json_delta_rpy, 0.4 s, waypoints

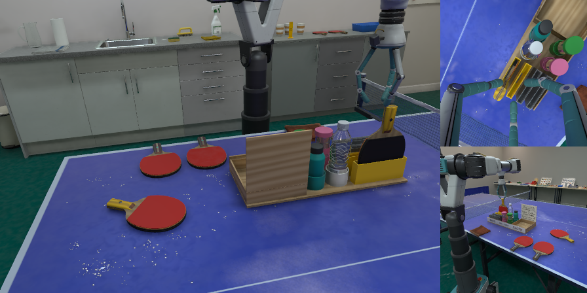R 682 -78 270, 4 -3 -100, -94 34 -5, 48, tips 0 -30 200, 26 15 200, -27 15 200. Base. Camera 1212 -918 576, -78 45 -44, 52 85 -4

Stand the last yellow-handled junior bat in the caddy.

{"arm": {"position": {"x": -76.0, "y": -142.1, "z": -26.6}, "rotation": {"roll": 0.3, "pitch": 0.8, "yaw": 0.7}, "grip": 0.28, "thumb": {"thumb_x": 0.0, "thumb_y": 0.3, "thumb_z": 0.0}, "index": {"index_x": -0.1, "index_y": 0.4, "index_z": 0.0}, "middle": {"middle_x": -0.2, "middle_y": 0.0, "middle_z": 0.0}}}
